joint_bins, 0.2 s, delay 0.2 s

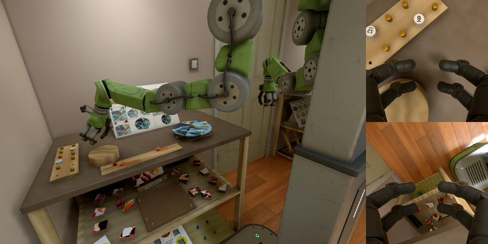R joints 37 -36 92 54 124 143 -63, 369 -415 925, 0 0 -100, -86 51 0, 30, tips 18 -23 131, 18 23 131, -18 23 131, -18 -23 131. L joints 33 3 67 31 19 -87 130, 566 549 903, 32 33 -89, 74 -68 1, 32, tips 19 24 131, 18 -24 131, -18 -24 130, -18 24 130. Torso joints 716. Base. Camera -230 537 1211, 81 -47 -34, -51 -86 -5

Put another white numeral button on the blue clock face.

128 128 128 128 128 128 128 60 128 128 128 128 128 128 128 128 128 128 128 128 140 163 100 111 122 139 132 64 128 128 128 128 128 128 128 128 128 128 128 128 128 128 128 128
